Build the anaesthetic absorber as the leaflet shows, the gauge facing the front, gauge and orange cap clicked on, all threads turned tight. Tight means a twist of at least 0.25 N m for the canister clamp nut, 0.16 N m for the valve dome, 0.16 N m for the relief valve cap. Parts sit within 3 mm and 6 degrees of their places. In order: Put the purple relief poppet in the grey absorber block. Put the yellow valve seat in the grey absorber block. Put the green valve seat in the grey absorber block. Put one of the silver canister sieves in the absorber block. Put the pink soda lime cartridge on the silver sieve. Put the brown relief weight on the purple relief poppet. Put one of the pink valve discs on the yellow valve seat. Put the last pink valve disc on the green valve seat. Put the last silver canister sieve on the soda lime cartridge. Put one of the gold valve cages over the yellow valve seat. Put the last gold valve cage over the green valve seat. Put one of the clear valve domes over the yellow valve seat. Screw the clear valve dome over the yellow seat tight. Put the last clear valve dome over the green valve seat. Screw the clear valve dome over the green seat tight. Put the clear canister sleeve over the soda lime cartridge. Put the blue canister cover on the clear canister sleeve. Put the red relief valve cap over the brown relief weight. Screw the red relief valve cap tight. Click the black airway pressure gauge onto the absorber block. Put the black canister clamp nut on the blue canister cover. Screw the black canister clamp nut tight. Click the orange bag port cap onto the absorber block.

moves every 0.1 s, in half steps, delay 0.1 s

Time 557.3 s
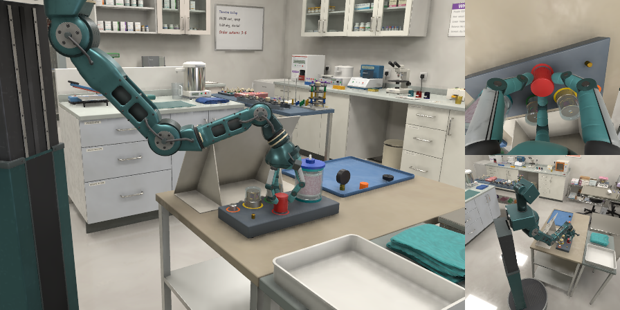C515 R531609528500600501406500534036t500474653i523513653m477513653e451567528

R500502500500614502500t500509496i491495496m512493495
R500500500498614502500t500510496i489494495m513492495
R500500500498608500500m512493495
R500500500498596500500
R502500500500586500500
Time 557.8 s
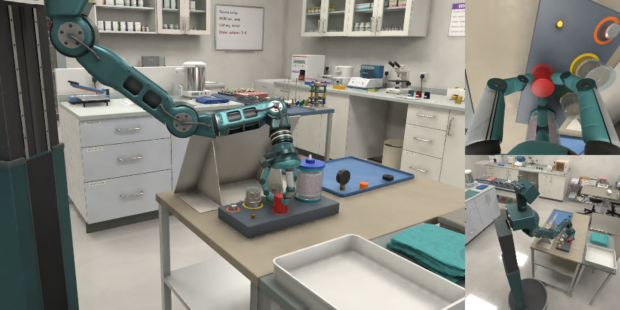C515 R531610528500600500470499595034t500475652i522513652m478513652e462554534

R500498498500560500500t500507498i492496497m509495497
R500498498500526500500
Rt500506498
Rt500507497i491495496m510494496
hold
